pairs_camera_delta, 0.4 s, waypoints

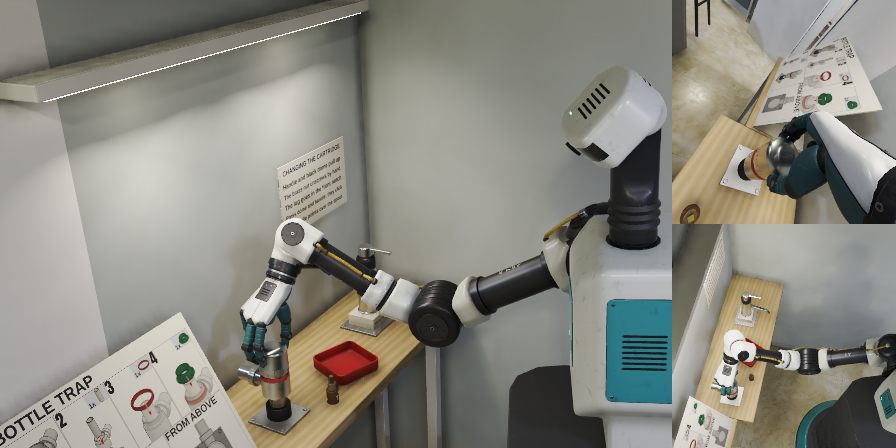R -123 246 1517, 6 92 38, -64 33 -69, 53, tips 15 14 124, 24 81 126, 6 81 126, -10 40 65, -21 39 59. Base. Camera 1743, -7 -92 -38

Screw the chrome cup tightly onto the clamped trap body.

position x=+1 y=+0 z=+0 rotation rx=+2.9 ry=+41.9 rz=+16.9 grip=-16 thumb thumb_x=+1 thumb_y=+16 thumb_z=-2 index index_x=-1 index_y=-9 index_z=-1 middle middle_x=+0 middle_y=-9 middle_z=-2 ring ring_x=+0 ring_y=+0 ring_z=-4 little little_x=+1 little_y=+0 little_z=-5 | base forward=+0 left=+0 turn_left=+0.0
